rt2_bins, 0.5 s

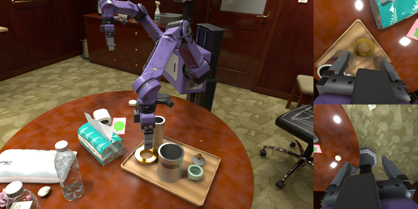R 479 -102 272, 0 0 -100, 0 -100 0, 94. L 451 550 106, 0 0 -100, -15 -99 0, 94. Base. Camera 629 1133 614, -30 -80 -51, -95 32 4

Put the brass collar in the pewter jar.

0 128 128 128 128 128 128 0 127 132 96 128 129 124 0 128 128 128
